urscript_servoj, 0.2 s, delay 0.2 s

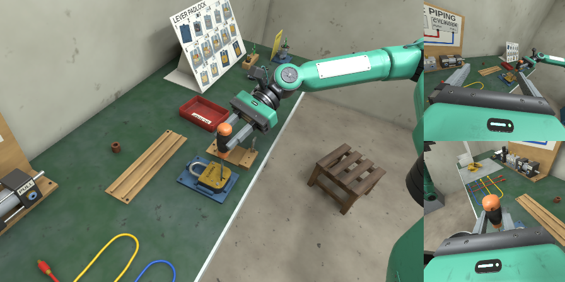R joints 84 105 -94 126 141 -34 116, 450 -376 205, 54 72 -44, 79 -61 -2, 33. L joints 26 16 -7 133 -109 69 -5, 506 68 316, 42 -90 -7, -89 -43 15, 110. Torso joints 589. Base. Camera 410 115 675, 10 -71 -70, -98 -21 7
servoj([1.4694, 1.8258, -1.6457, 2.2057, 2.4625, -0.5874, 2.0249]) # right
rq_move(179) # right
servoj([0.4571, 0.2835, -0.1292, 2.3148, -1.9009, 1.2120, -0.0951]) # left
rq_move(0) # left
set_torso([0.589])
set_base([0.000, 0.000, 0.0000])

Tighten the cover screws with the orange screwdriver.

servoj([1.5151, 1.7309, -1.6693, 2.0571, 2.6089, -0.8681, 1.7939]) # right
rq_move(255) # right
set_base([0.000, 0.000, 0.0002])
